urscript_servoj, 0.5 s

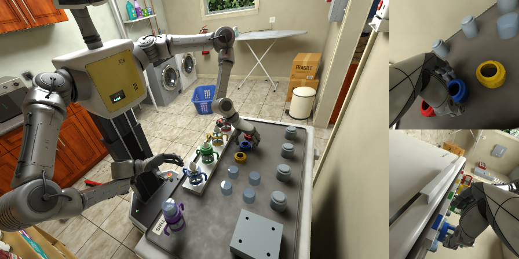R joints 53 50 -125 116 -73 -62 50, 418 -88 52, 94 16 -30, -17 99 0, 78, tips 11 4 134, 25 98 136, 7 97 136, -11 98 131. L joints 78 53 -122 111 19 -55 127, 618 226 29, -1 0 -100, -98 -19 1, 62, tips 12 -12 134, 25 -90 136, 6 -90 135, -12 -91 132. Torso joints 827. Base. Camera 860 -409 658, -53 60 -60, 81 56 -16
servoj([0.9199, 0.8764, -2.1795, 2.0247, -1.2732, -1.0811, 0.8813]) # right
rq_move(64) # right
set_thumb([0.011, 0.004, 0.134]) # right
set_index([0.025, 0.098, 0.136]) # right
set_middle([0.007, 0.097, 0.136]) # right
set_ring([-0.011, 0.098, 0.131]) # right
servoj([1.3647, 0.9291, -2.1379, 1.9306, 0.3347, -0.9610, 2.2172]) # left
rq_move(102) # left
set_thumb([0.012, -0.012, 0.134]) # left
set_index([0.025, -0.090, 0.136]) # left
set_middle([0.006, -0.090, 0.135]) # left
set_ring([-0.012, -0.091, 0.132]) # left
set_torso([0.827])
set_base([0.000, 0.000, 0.0000])

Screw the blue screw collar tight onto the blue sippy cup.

servoj([0.9236, 0.8806, -2.1794, 2.0348, -1.2697, -1.0808, 0.8756]) # right
set_middle([0.007, 0.097, 0.135]) # right
servoj([1.3721, 0.9299, -2.1474, 1.9312, 0.3311, -0.9568, 2.2248]) # left
rq_move(172) # left
set_thumb([0.013, -0.025, 0.133]) # left
set_index([0.025, -0.079, 0.136]) # left
set_middle([0.006, -0.081, 0.135]) # left
set_ring([-0.012, -0.078, 0.132]) # left
set_torso([0.824])
